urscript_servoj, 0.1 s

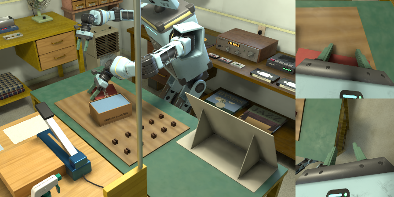R joints 85 68 -56 108 -95 70 -5, 532 -325 132, 38 33 -87, 66 -75 0, 50. L joints 110 32 -109 106 -145 65 92, 589 124 31, 68 -3 -74, -5 -100 0, 70. Torso joints 435. Base. Camera 874 1667 966, -33 -78 -53, -92 39 0
servoj([1.4761, 1.1849, -0.9763, 1.8912, -1.6640, 1.2205, -0.0842]) # right
rq_move(140) # right
servoj([1.9131, 0.5558, -1.9039, 1.8501, -2.5326, 1.1340, 1.6002]) # left
rq_move(93) # left
set_torso([0.435])
set_base([0.000, 0.000, 0.0000])

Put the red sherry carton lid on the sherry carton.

servoj([1.4760, 1.1836, -0.9770, 1.8898, -1.6646, 1.2211, -0.0845]) # right
servoj([1.9084, 0.5705, -1.9055, 1.9044, -2.5428, 1.1537, 1.6026]) # left
set_base([0.000, 0.000, 0.0002])
